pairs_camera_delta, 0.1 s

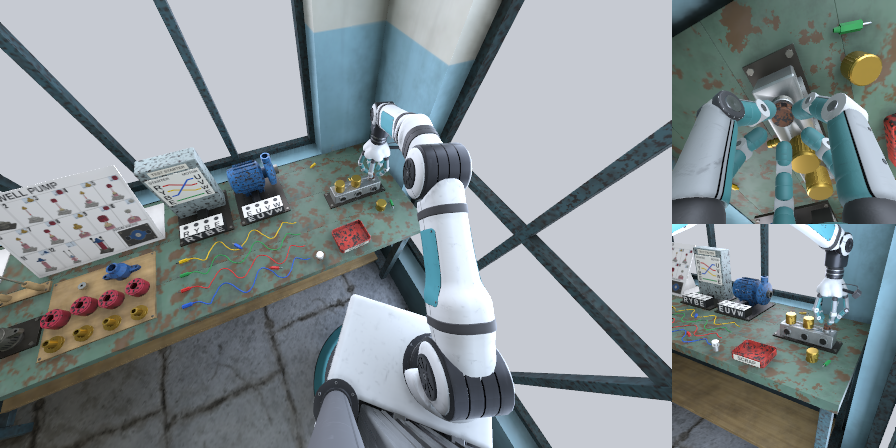R 154 -225 954, 0 53 85, -82 49 -30, 37, tips 0 -26 146, 25 -8 146, 16 22 147, -16 22 147, -25 -8 146. Base. Head 18 58. Camera 811, 0 -52 -85

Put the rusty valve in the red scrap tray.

position x=+0 y=+9 z=+18 rotation rx=+0.2 ry=-0.1 rz=-0.1 grip=-8 thumb thumb_x=+0 thumb_y=+5 thumb_z=+0 index index_x=-5 index_y=+1 index_z=+0 middle middle_x=-3 middle_y=-5 middle_z=+0 ring ring_x=+3 ring_y=-4 ring_z=+0 little little_x=+5 little_y=+1 little_z=+0 | base forward=+0 left=+0 turn_left=+0.0 | head pan=-0.1 tilt=-0.2
